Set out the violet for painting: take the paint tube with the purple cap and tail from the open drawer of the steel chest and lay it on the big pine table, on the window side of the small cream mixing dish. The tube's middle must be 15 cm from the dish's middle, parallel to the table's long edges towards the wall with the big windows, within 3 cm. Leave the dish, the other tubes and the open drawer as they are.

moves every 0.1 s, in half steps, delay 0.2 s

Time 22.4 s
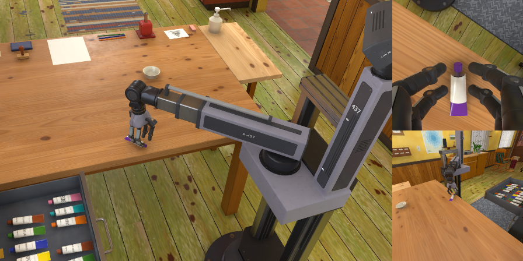C543 R475805569513599491442500419029t519478647i518523647m482522647r482478647e491744565

R500510500
R500510500
R500510500
R500508500
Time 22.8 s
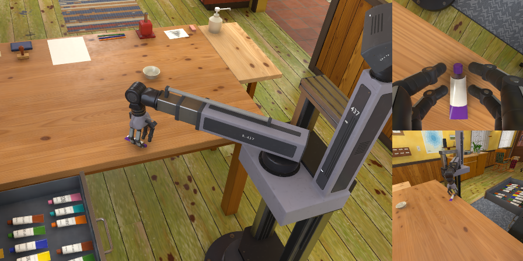C543 R475807569513599491442500419029t519478647i518523647m482522647r482478647e491746565

R500508500
R500508500
R500508500
R500508500
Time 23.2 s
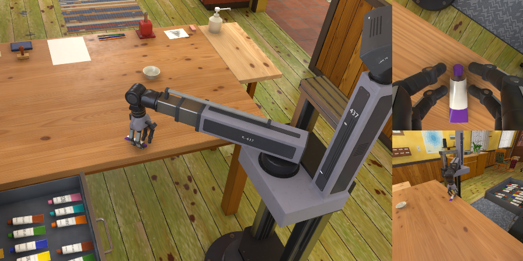C543 R475809569513599491442500419029t519478647i518523647m482522647r482478647e491748565

R500506500
R500506500
hold
R500502500
